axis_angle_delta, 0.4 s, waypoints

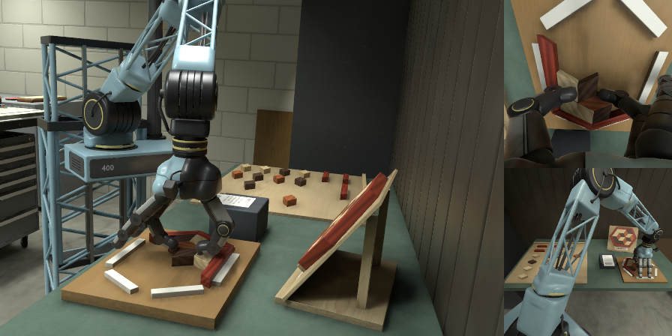R 751 -128 43, 0 0 -100, -79 -62 0, 34, tips 0 -30 158, 30 120 161, 0 27 160, -30 120 162. Base. Camera 1388 -509 361, -76 62 -21, 62 78 6

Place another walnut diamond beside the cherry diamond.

position: -1.0 1.1 2.2; gripper: 3.4; thumb: 0.0 0.0 0.0; index: 0.0 0.5 -0.4; middle: 0.0 -0.1 0.0; ring: 0.0 0.5 -0.4
base: 0.0 0.0 0.0
